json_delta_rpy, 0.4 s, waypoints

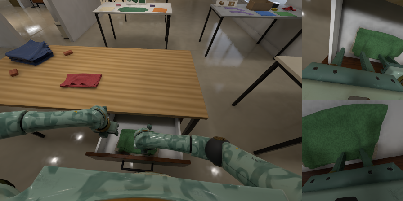R 286 52 727, 5 0 -100, 2 -100 1, 43. L 321 241 829, 5 -1 -100, 2 -100 1, 46. Base. Camera 122 6 1421, 60 5 -80, 8 -100 0

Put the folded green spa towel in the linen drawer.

{"right": {"position": {"x": -0.3, "y": 0.6, "z": -3.4}, "rotation": {"roll": 0.1, "pitch": 0.0, "yaw": 0.0}}, "left": {"position": {"x": 0.6, "y": 1.4, "z": 2.0}, "rotation": {"roll": 0.2, "pitch": 0.0, "yaw": 0.0}}, "base": {"forward": 0.0, "left": -0.2, "turn_left": 0.0}}
